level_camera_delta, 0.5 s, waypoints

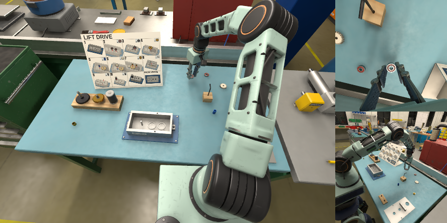R 149 628 672, -4 100 8, -87 1 -49, 31. Base. Camera 692, 0 84 54, 100 0 0

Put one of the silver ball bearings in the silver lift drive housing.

R430480380499415499491
